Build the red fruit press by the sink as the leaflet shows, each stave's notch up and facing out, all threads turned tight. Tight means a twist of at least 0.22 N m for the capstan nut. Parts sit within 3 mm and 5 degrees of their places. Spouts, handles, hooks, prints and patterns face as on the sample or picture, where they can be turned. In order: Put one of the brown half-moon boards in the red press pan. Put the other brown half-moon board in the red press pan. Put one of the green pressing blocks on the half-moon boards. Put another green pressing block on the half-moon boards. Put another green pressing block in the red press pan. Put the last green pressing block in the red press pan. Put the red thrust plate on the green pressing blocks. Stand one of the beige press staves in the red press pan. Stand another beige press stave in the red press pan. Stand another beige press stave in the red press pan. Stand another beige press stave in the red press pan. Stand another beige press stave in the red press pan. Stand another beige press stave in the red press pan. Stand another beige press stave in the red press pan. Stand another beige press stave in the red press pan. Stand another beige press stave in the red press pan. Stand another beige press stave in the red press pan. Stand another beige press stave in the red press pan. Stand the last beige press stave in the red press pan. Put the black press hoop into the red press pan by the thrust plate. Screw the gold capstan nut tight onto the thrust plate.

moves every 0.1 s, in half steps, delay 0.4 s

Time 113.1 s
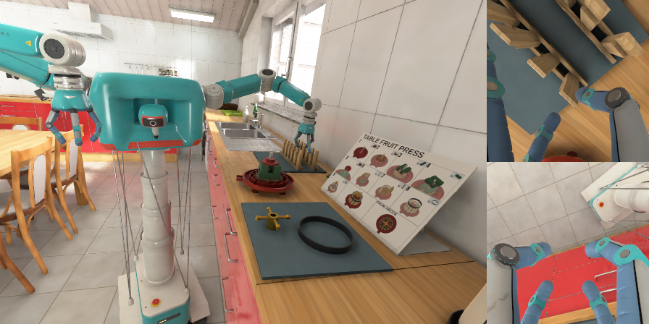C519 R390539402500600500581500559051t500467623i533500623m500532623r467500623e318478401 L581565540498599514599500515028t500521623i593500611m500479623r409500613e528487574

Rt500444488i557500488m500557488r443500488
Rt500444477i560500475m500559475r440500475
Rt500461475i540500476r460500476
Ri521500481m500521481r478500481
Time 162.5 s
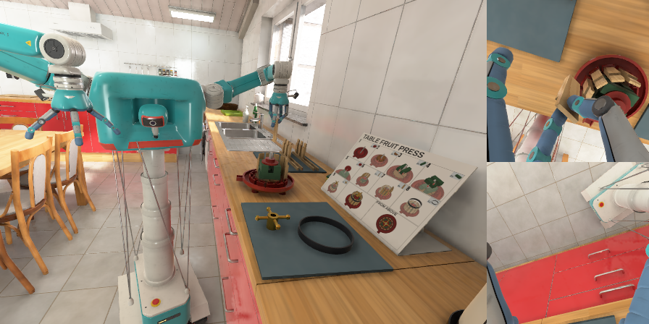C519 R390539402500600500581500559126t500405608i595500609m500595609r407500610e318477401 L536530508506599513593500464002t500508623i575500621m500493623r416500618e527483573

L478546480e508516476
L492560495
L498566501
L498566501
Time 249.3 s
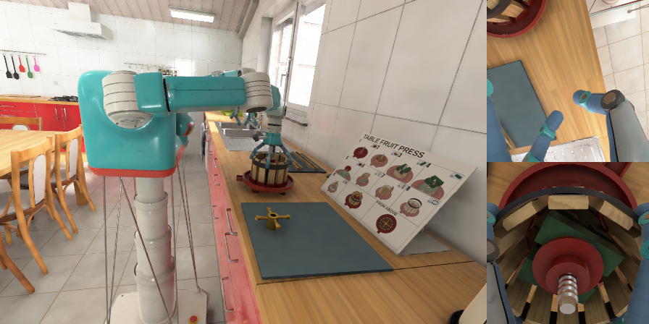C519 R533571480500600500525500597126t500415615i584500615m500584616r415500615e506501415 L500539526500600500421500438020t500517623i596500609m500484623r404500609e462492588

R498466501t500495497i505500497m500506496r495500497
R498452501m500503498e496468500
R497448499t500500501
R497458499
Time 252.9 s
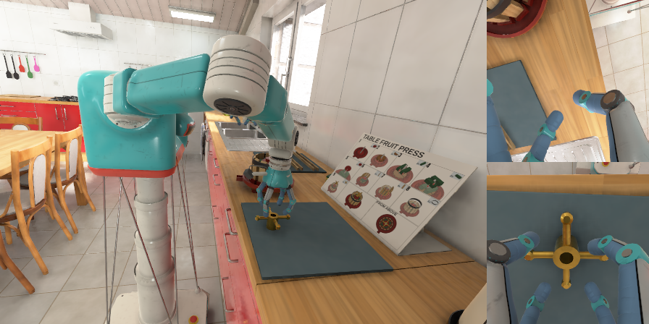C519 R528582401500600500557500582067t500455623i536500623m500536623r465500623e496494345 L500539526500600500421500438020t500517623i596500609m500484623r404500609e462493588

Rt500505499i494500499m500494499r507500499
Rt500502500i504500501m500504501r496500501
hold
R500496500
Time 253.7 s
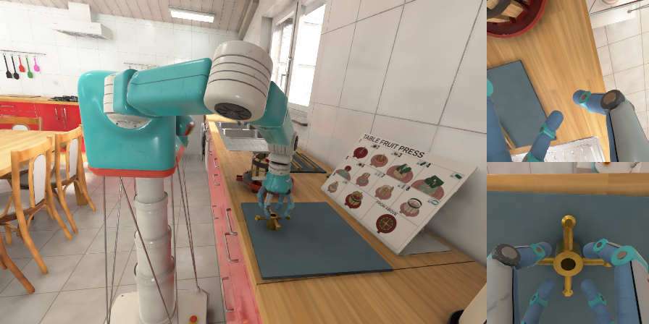C519 R528584401500600500557500582050t500468623i531500623m500531623r469500623e497496345 L500539526500600500421500438020t500517623i596500609m500484623r404500609e462492588

R499526503
R498528501t500504500i495500500r505500500
R498520501t500504500i495500500m500495500r506500500
R498510501t500504500i495500500m500495500r505500500
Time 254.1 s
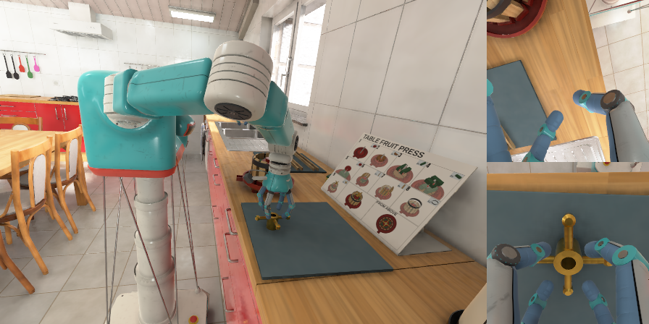C519 R528584401500600500557500582051t500468623i532500623m500532623r468500623e497496345 L500539526500600500421500438020t500517623i596500609m500484623r404500609e462492588

Rt500504500i495500500m500495500r506500500
Rt500504500i494500500m500495500r506500500
Rt500504500i494500500m500495500r506500500
Rt500504500i494500500m500495500r501500499
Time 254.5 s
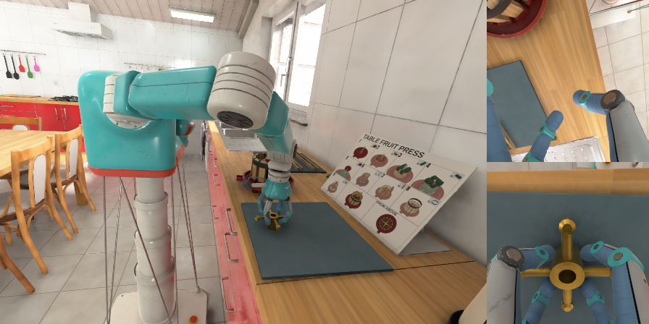C519 R528590401500600500557500582040t500473623i526500623m500526623r474500623e498499346 L500539526500600500421500438020t500517623i596500609m500484623r404500609e462493588

Rt500499500i499500499m500497500r500500499
Rt500509496i485500493m500487494r516500493
Rt500518491i474500484m500475485r529500484
Rt500519491i473500484m500475485r529500484
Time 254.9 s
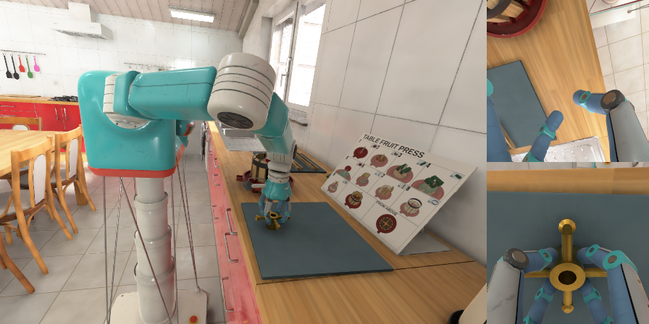C519 R528590401500600500557500582031t500477623i522500624m500521623r478500624e498499346 L500539526500600500421500438020t500517623i596500609m500484623r404500609e462492588

Rt500517491i474500485m500476486r527500485
Ri474500485
Rt500517491i473500484m500475485r528500484
Rt500518491
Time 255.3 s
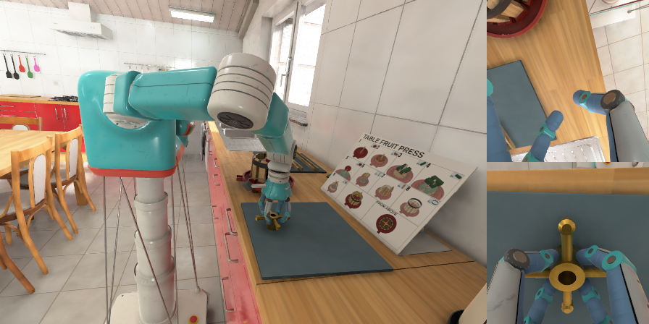C519 R528590401500600500557500582027t500479622i520500623m500519623r480500623e498499346 L500539526500600500421500438020t500517623i596500609m500484623r404500609e462493588

Ri472500483m500474484r529500483
R500492500t500519490i471500482m500473483r530500482
R500474506
R501452519t500520489i470500481m500472482r531500481
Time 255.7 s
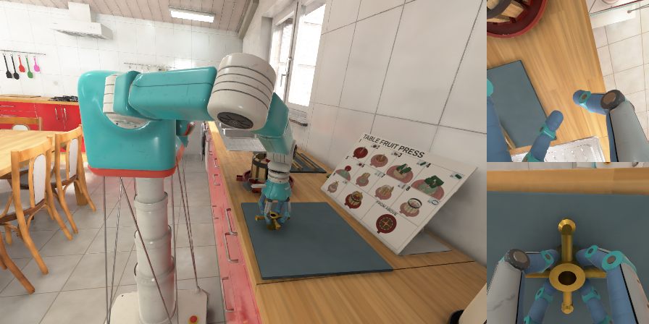C519 R528590401500600500557500582027t500479622i520500623m500519623r480500623e498499346 L500539526500600500421500438020t500517623i596500609m500484623r404500609e462492588

R500438553499498498500t500522487i468500478m500469479r533500478e514470533
R501434585500494500500i467500478r534500477e526466559
R505432605500494500500
R504436609500494500500
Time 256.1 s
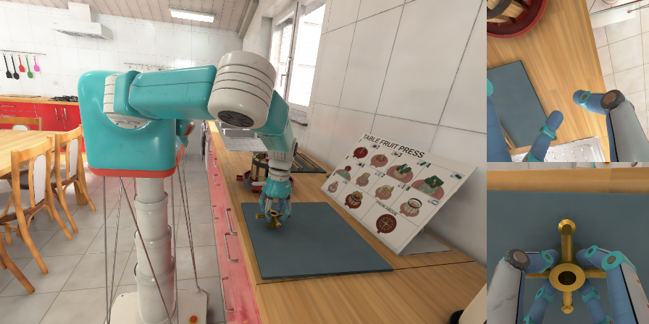C519 R528587402500600500557500582026t500479622i520500623m500519623r480500623e498499346 L500539526500600500421500438020t500517623i596500609m500484623r404500609e462493588

R502436610500494500500
R502436608500494500500
R504436609500492500500e516476596
R505436611500492500500
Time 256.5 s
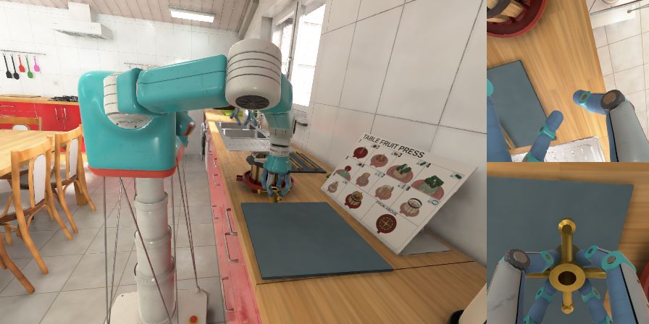C519 R529574420500600500555500584026t500479622i520500623m500519622r480500623e503492356 L500539526500600500421500438020t500517623i596500609m500484623r404500609e462493588

R504436609500494500500
R502438608502494499500
R504438607501494497500
R505442605499494498500
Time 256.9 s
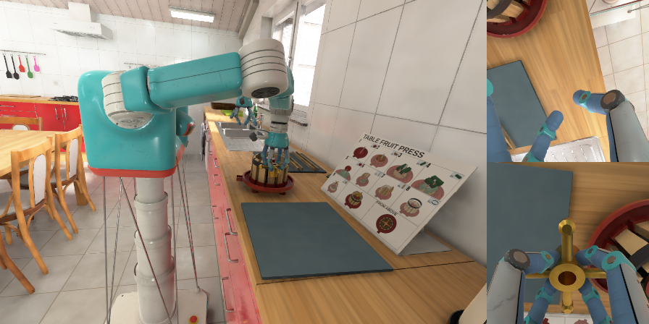C519 R531561444500600499550501587026t500479622i520500623m500519622r480500623e508488376 L500539526500600500421500438020t500517623i596500609m500484623r404500609e462492588

R501460589500494500500e482500594
R502486568e482506573
R502512540e491516544
R501528515501498497500e500518517
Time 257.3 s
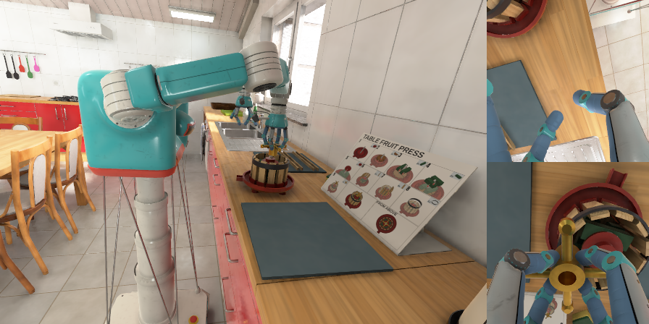C519 R532549467500600500546500589026t500479622i520500623m500519622r480500623e507486397 L500539526500600500421500438020t500517623i596500609m500484623r404500609e462492588

R499522503
hold
hold
hold
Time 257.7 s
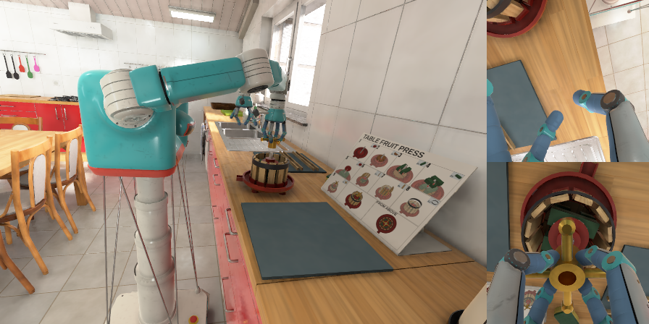C519 R533549480500600500544501590026t500479622i520500623m500519622r480500623e504487414 L500539526500600500421500438020t500517623i596500609m500484623r404500609e462492588

hold
hold
R498498501
R498502501502502499500
R498506501
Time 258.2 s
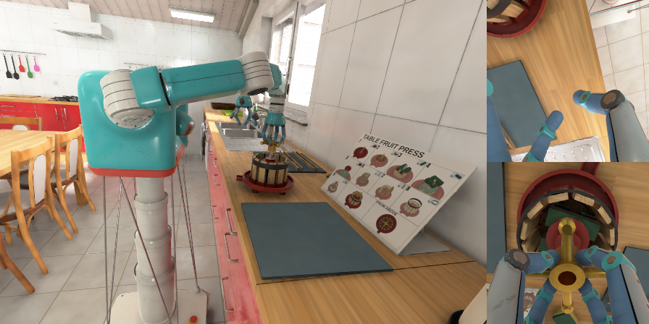C519 R533551480501600500543500590026t500479622i520500623m500519622r480500623e504489414 L500539526500600500421500438020t500517623i596500609m500484623r404500609e462492588

R499504498
R497504499
R498502501
R498500501
R500498500
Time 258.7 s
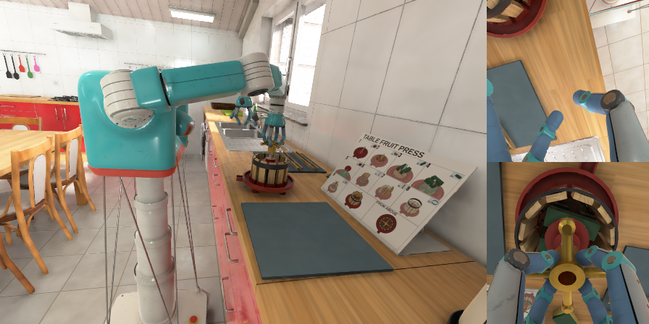C519 R533552480501600501544499590026t500479622i520500623m500519622r480500623e505490414 L500539526500600500421500438020t500517623i596500609m500484623r404500609e462492588

Rt500522487m499468478r534499478
hold
hold
R498500501t500512494i482500491m500482491r519500491
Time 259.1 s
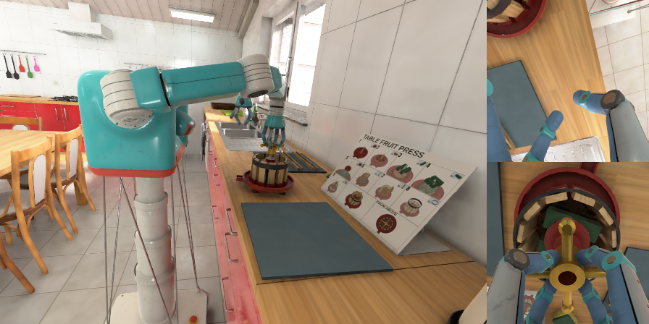C519 R533553480501600501544499590026t500479622i520500623m500519622r480500623e505490414 L500539526500600500421500438020t500517623i596500609m500484623r404500609e462492588

R497498499t500501500i499500500m500499500r501500500
R497498497t500499500i501500500m500501500r499500500
R495500491t500497500i502500500m500502500r498500500
R489500483t500496499i503500499m500503499r497500499
R485498471t500492500i509500499m500508499r491500499
R480498465t500484501i518500500m500516499r483500500
R480500463t500477501i525500500m500521497r475500500
R483500466t500473501i532500499m500526496r468500498
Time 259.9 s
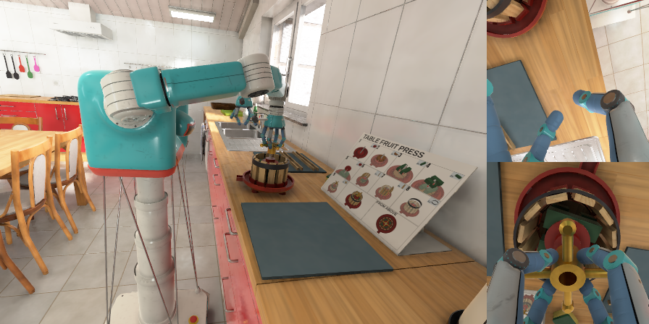C519 R533553480501600501544499590031t500477622i522500623m500523623r478500624e505490413 L500539526500600500421500438020t500517623i596500609m500484623r404500609e462492588

R488498468t500472500i539500495m500532494r460500495
R507496474t500473499i533500496m500533494r466500496
R526498478t500478496i522500496m500526493r478500496e502500489
R533500462t500487497i508500499m500507500r492500499e505500473
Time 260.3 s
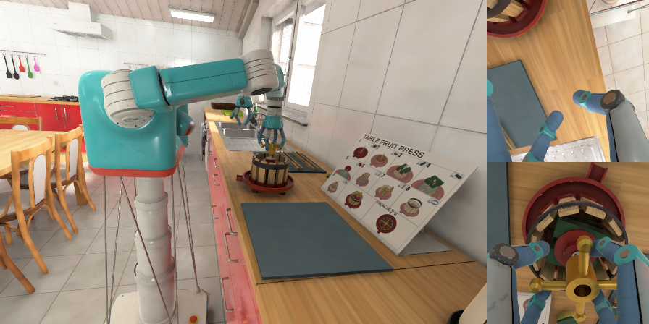C519 R530553475501600502544498590070t500462623i537500623m500545623r463500624e507488406 L500539526500600500421500438020t500517623i596500609m500484623r404500609e462492588

R525498440t500495498m500496503r500500501e507498449
R496498427t500498499m500492505r502500501e504492430
R467500429m500492504e499484428
R443500451m500493504r501500500e494478443
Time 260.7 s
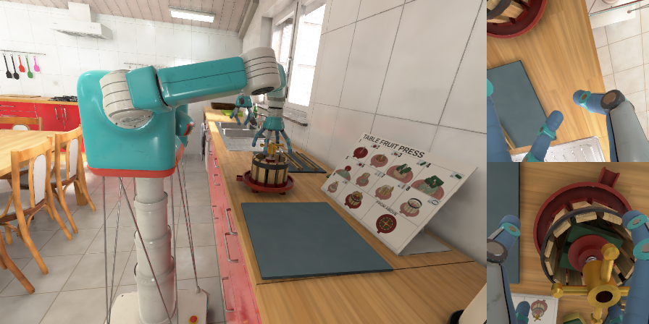C519 R531554469501600501544499590126t500428623i577500620m500582617r422500620e507488401 L500539526500600500421500438020t500517623i596500609m500484623r404500609e462492588

R429500475m500493503e493482464
R425500504e494484496
R430498530m500495502
R449498557
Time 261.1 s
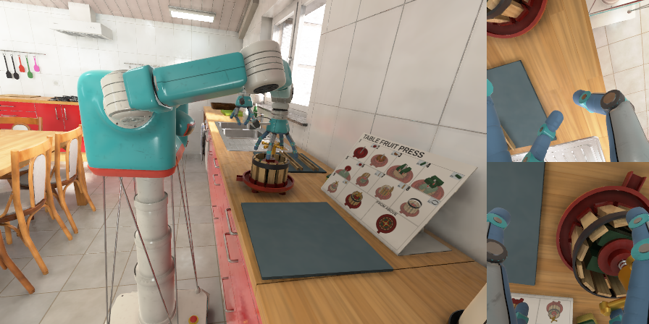C519 R532554456501600501544499590126t500422620i578500620m500581619r422500621e508486388 L500539526500600500421500438020t500517623i596500609m500484623r404500609e462492588

R471498572
R504500573
R531500565m500502499
R550500543
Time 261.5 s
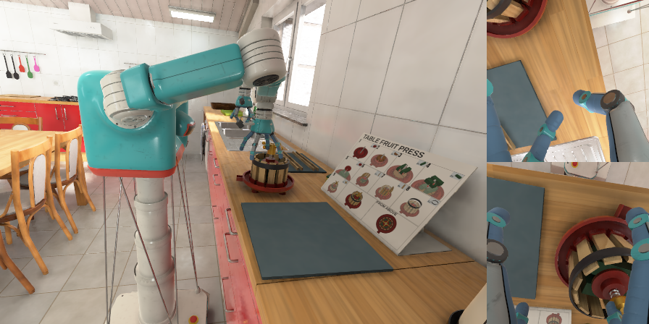C519 R517555455501600501544499590126t500422620i578500620m500576621r422500620e507482386 L500539526500600500421500438020t500517623i596500609m500484623r404500609e462493588

R556498520m500505498e500514528
R551498498m500505498
R536498487m500505497
R519498489500500500500m500504498
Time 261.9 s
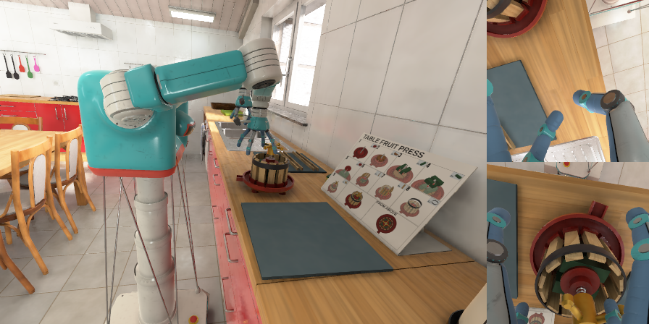C519 R517555470501600500544499590126t500422620i578500620m500572623r422500620e507485400 L500539526500600500421500438020t500517623i596500609m500484623r404500609e462492588

Rm500503498
hold
hold
Rm500500501
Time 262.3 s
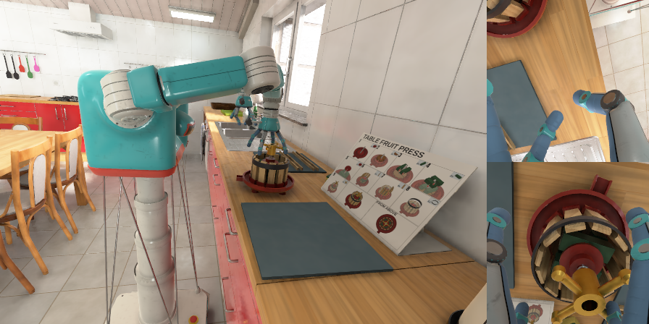C519 R527555471500600501544499590126t500422620i578500620m500576621r422500620e507488403 L500539526500600500421500438020t500517623i596500609m500484623r404500609e462492588

Rm500499501
R507496495
R523496487
R531498469
R529500447m500499500
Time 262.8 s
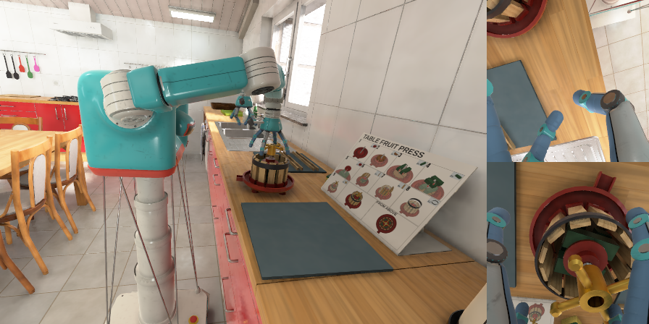C519 R528555471500600501544499590126t500422620i578500620m500580619r422500620e507488403 L500539526500600500421500438020t500517623i596500609m500484623r404500609e462492588

R510500430
R484498427m500498501e499480428
R454498440
R432498461m500497502
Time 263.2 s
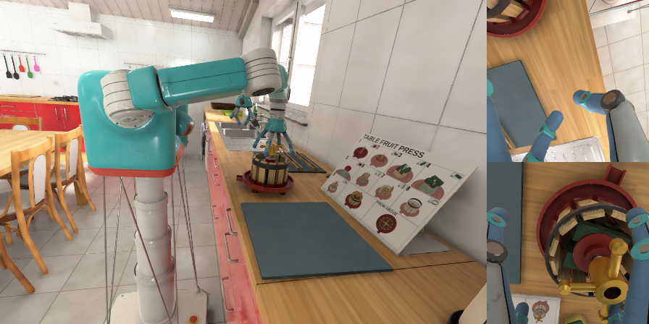C519 R533555467500600501544499590126t500422620i578500620m500579620r422500620e508489401 L500539526500600500421500438020t500517623i596500609m500484623r404500609e462492588

R424500490m500496502
R427500521
R439500548m500496502
R459498567
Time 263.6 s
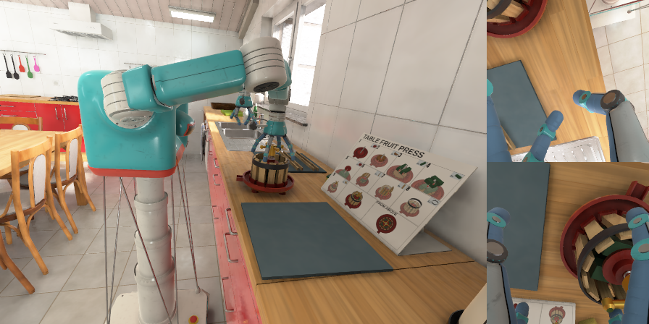C519 R528556453501600501544499590126t500422620i578500620m500580619r422500620e508486386 L500539526500600500421500438020t500517623i596500609m500484623r404500609e462492588

R489498574e499504571
R518498572
R543500559m500502499
R563500537
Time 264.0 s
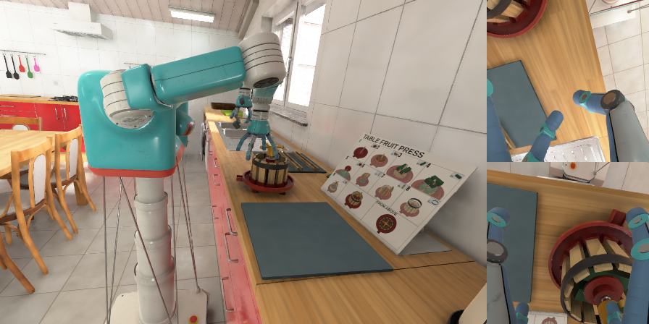C519 R515556459500600501544499590126t500422620i578500620m500575621r422500620e507483387 L500539526500600500421500438020t500517623i596500609m500484623r404500609e462492588

R572498505m500505498
R571498478m500505497
R557498453m500505497
R535500434e507496444
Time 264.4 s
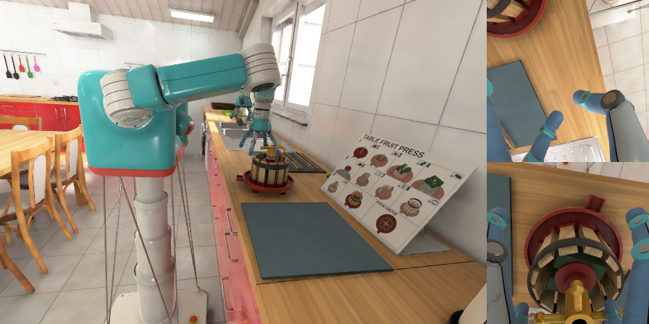C519 R520556473500600500544500590126t500422620i578500620m500573623r422500620e507486402 L500539526500600500421500438020t500517623i596500609m500484623r404500609e462492588

R506498423m500502499e503484428
R477498425e500482425
R451498443m500499501e495480436
R431500464m500497502
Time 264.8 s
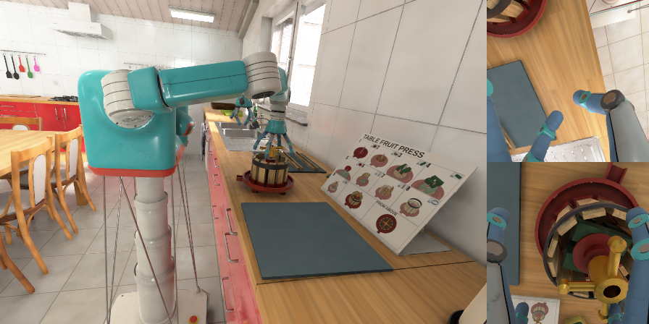C519 R534557467500600501544499590126t500422620i578500620m500579620r422500620e508490401 L500539526500600500421500438020t500517623i596500609m500484623r404500609e462492588

R423500492m500496502
R425500523m500495503
R441500549m500495502
R463498567m500496502
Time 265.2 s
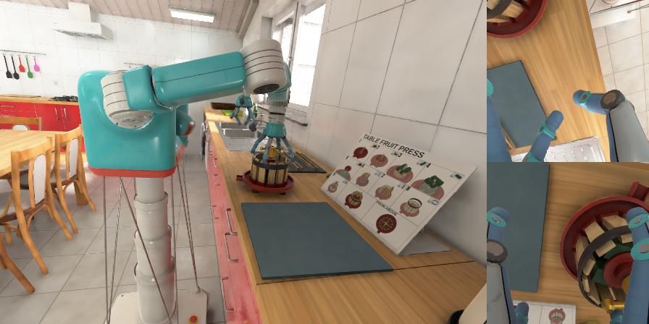C519 R528557453501600501544499590126t500422620i578500620m500582618r422500620e508486386 L500539526500600500421500438020t500517623i596500609m500484623r404500609e462492588

R491498574m500498501e499504571
R520498571
R544500556m500502499
R564500536
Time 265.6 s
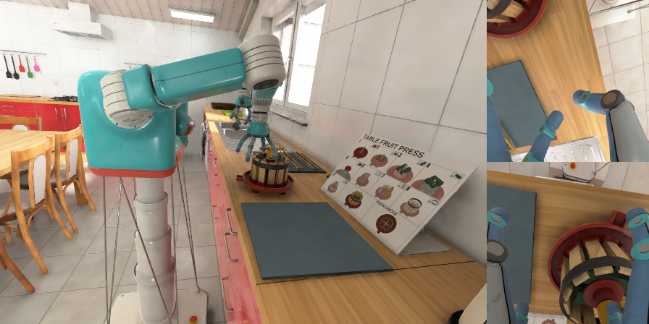C519 R514558459500600500544499590126t500422620i578500620m500576621r422500620e507484388 L500539526500600500421500438020t500517623i596500609m500484623r404500609e462492588

R574498505m500504498
R572498476m500505498
R556498449m500505498
R533498432e506494442
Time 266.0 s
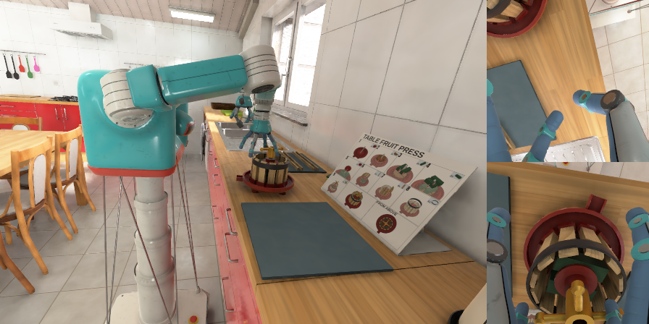C519 R520558473500600500544500590126t500422620i578500620m500573622r422500620e507487402 L500539526500600500421500438020t500517623i596500609m500484623r404500609e462492588

R503500427e503486428
R474500429e498478426
R449500442m500498501e495480436
R432498466e494482455
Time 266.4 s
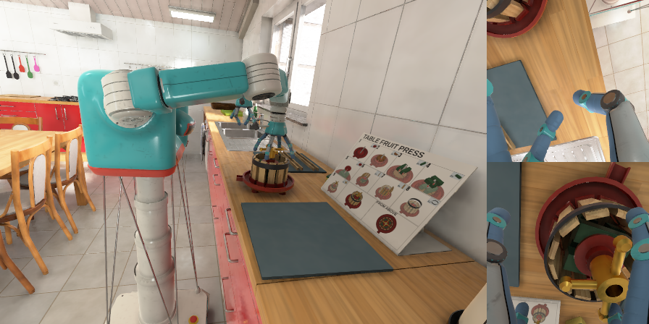C519 R534558466500600501544499590126t500422620i578500620m500579620r422500620e508491401 L500539526500600500421500438020t500517623i596500609m500484623r404500609e462492588

R424498496m500496502e495484487
R426498525m500495502
R441500549
R464500569m500497501
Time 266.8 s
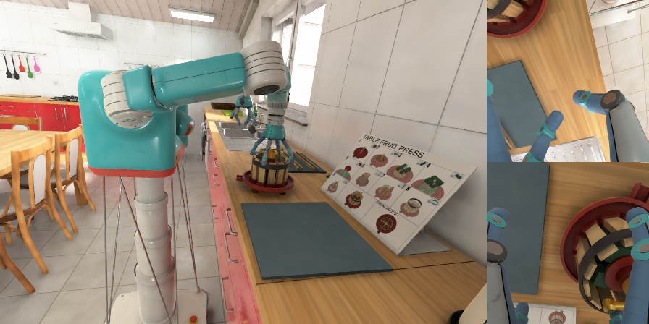C519 R527559453501600501544499590126t500422620i578500620m500581619r422500620e508487386 L500539526500600500421500438020t500517623i596500609m500484623r404500609e462492588

R494500575
R524498570
R547498551m500501500
R558498525m500503499
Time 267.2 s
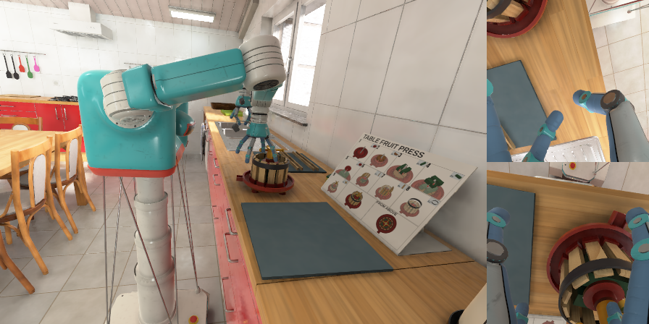C519 R514559459500600501544499590126t500422620i578500620m500576621r422500620e508485388 L500539526500600500421500438020t500517623i596500609m500484623r404500609e462492588

R555498503m500504498e500510513
R543498488m500504498
R527498486m500504498
hold
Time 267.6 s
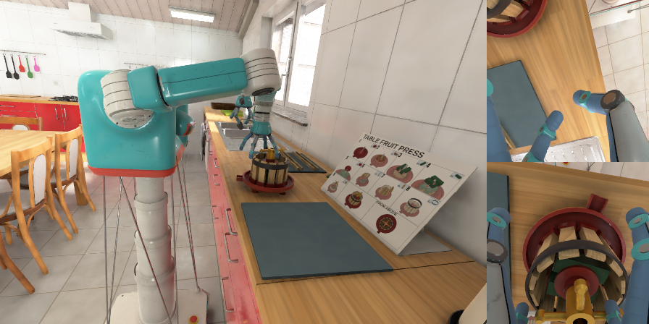C519 R520559472500600500544500590126t500422620i578500620m500574622r422500620e508488402 L500539526500600500421500438020t500517623i596500609m500484623r404500609e462492588

hold
hold
R498494507500506500500t500505503i496500502m500497502r504500502
R500494511500512500500t500513503i488500503m500489503r512500503
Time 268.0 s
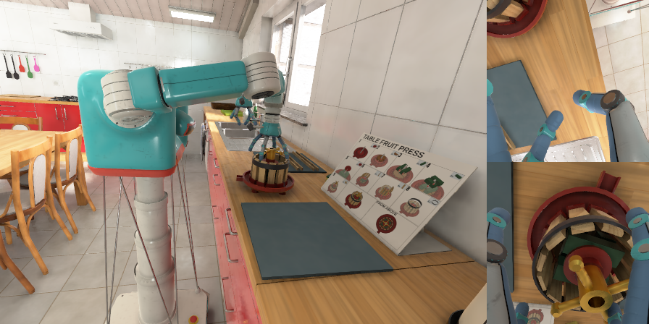C519 R528560470500600500544500590126t500422620i578500620m500578620r422500620e508490403 L500539526500600500421500438020t500517623i596500609m500484623r404500609e462492588

R499494513500514500500m500488504
R498494511500514500500i490500501m500490502r511500501
R497496510500516500500t500501500i487500500m500487501r512500500
R499498509500516500500i487500500m500487500r512500500
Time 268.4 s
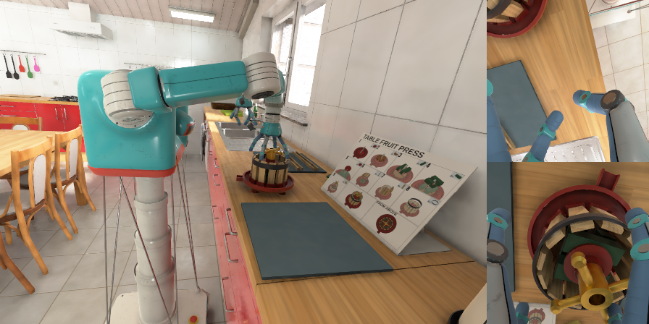C519 R529559471500600501546499589126t500425622i576500621m500578620r424500621e508490403 L500539526500600500421500438020t500517623i596500609m500484623r404500609e462492588

R502498510500514500500t500504500i488500500m500487500r512500500
R502496510500514500500t500509500i487500500m500487500r512500500
R499496509500514500500t500510500i487500500m500487500r512500500
R501496508502514499500t500509499i487500500m500487500r499500500
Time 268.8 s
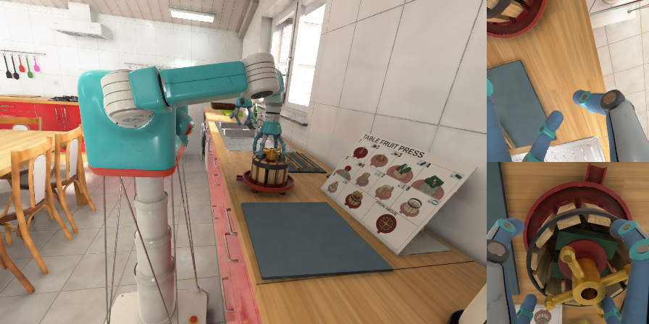C519 R529559474500600501556500583116t500435623i561500623m500564623r440500623e507490406 L500539526500600500421500438020t500517623i596500609m500484623r404500609e462492588

R502496510501512497500t500509499i488500500m500487500
R503496509499512498500t500509500i495500500m500487500
R507496508500512500500t500509500i495500500m500488500r501500500
R509496507500510500500t500508500m500488500r501500500
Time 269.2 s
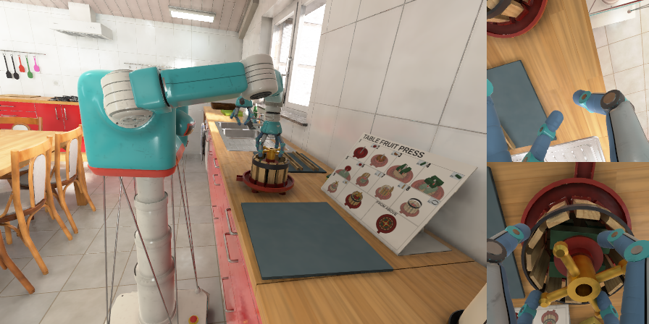C519 R529559476500600500564500577097t500444623i546500623m500554623r447500623e507491408 L500539526500600500421500438020t500517623i596500609m500484623r404500609e462492588

R510496505502510499500t500507500m500489500
R510498505501510497500t500501500m500499500r505500501
R509498507500512500500t500510499i485500497m500487498r521500502
R505498507500510500500t500521495i471500489m500473491r536500496
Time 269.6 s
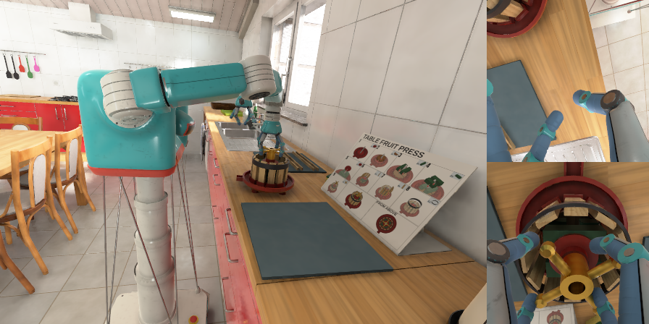C519 R530559478500600500570500571078t500454623i538500623m500546623r440500622e506491410 L500539526500600500421500438020t500517623i596500609m500484623r404500609e462492588

R502496506500510500500t500527491i464500482m500463485r543500490
R501496504500510500500t500524491i477500488m500469486r535500488
R503496501500510500500t500488504i521500506m500515505r494500503
R499496498500512500500t500482506i524500506m500520506r484500506
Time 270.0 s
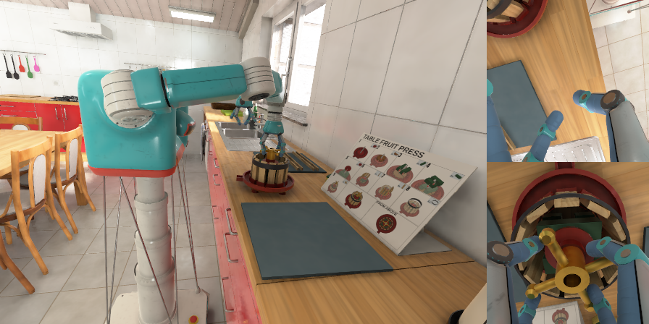C519 R532559479500600500575499566062t500461623i530500622m500537623r449500624e506492412 L500539526500600500421500438020t500517623i596500609m500484623r404500609e462492588

R497496499499516498500t500480506i526500506m500522506r481500506e497492503
R498498501499520498500t500492502i510500502m500509502r492500502
R500496500500522500500t500501499i499500499m500500499r499500499
R497496499500522500500t500504499i494500499m500496499
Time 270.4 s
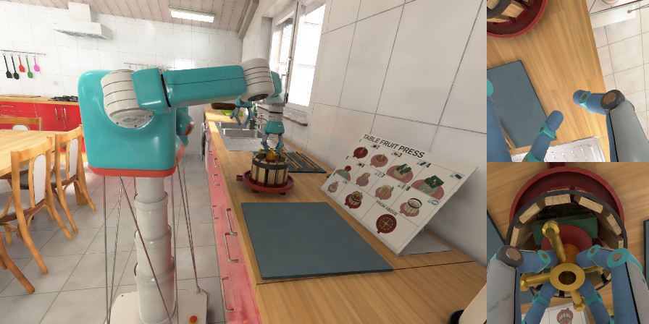C519 R533559480500600501580499560037t500474621i524500621m500525620r475500620e505493414 L500539526500600500421500438020t500517623i596500609m500484623r404500609e462492588

R497498499500520500500i495500499r502500499
R498498501500520500500
R498498501500522500500t500501500
R498496501502522499500m500499500r501500500
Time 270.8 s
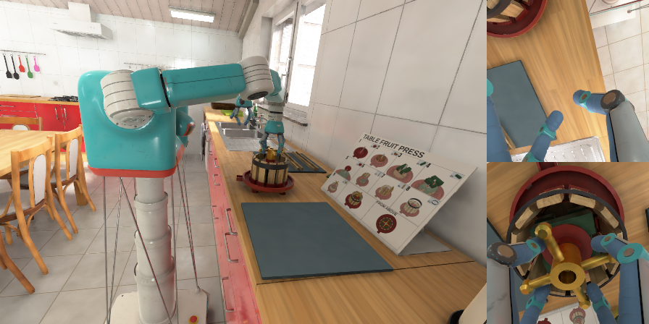C519 R533559480501600500588499548063t500462624i539500624m500538624r463500624e505492414 L500539526500600500421500438020t500517623i596500609m500484623r404500609e462493588

R498496501502522499500t500502500
R498496501500522500500m500498499
R498498501500516500500i498500499r502500500
R498498501500512500500
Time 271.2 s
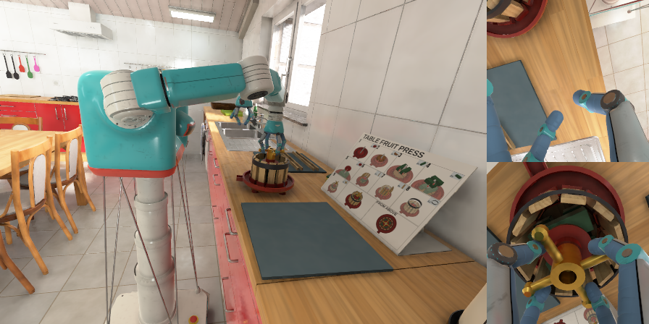C519 R533559480501600500594499534060t500463623i537500623m500537624r463500623e505491415 L500539526500600500421500438020t500517623i596500609m500484623r404500609e462492588

R498496501500496500500t500503499 B500500500
Ri497500500
Rm500498500r502500500
Rr502500500
